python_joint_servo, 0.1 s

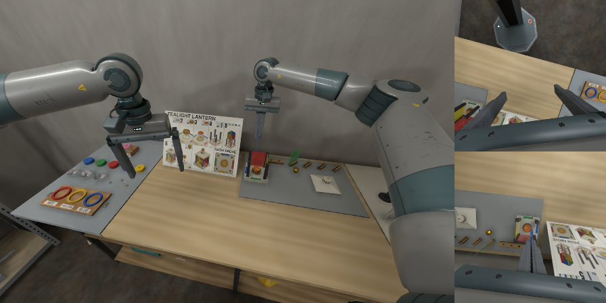R joints 103 38 -94 82 -81 96 -111, 688 -273 242, 0 -1 -100, 43 90 -1, 2. L joints 104 32 -83 114 -73 98 -96, 510 116 281, 0 0 -100, 0 100 0, 128. Torso joints 726. Base. Camera 141 -18 613, 77 -16 -62, -21 -98 0
right.servo_j([1.790, 0.670, -1.633, 1.434, -1.419, 1.669, -1.935])
right.gripper.move(0.002)
left.servo_j([1.817, 0.567, -1.454, 1.995, -1.279, 1.710, -1.680])
left.gripper.move(0.128)
torso.move(0.726)
base.move(0.000, 0.000, 0.000)

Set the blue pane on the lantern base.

right.servo_j([1.765, 0.634, -1.635, 1.435, -1.427, 1.638, -1.941])
right.gripper.move(0.000)
